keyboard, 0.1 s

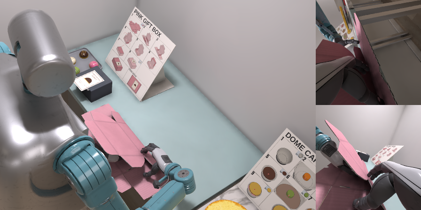R 102 1288 856, -49 83 26, -16 -38 91, 73, tips 20 4 124, 21 91 125, 4 92 125. L -13 1303 930, 28 49 82, -95 4 30, 85, tips 16 4 125, 22 -97 126, 4 -97 126. Base. Camera 1319, 9 74 67, 99 -11 0

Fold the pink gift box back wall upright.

R> z4 thumb -1 0 0 L> r2 s1 thumb -1 0 -1
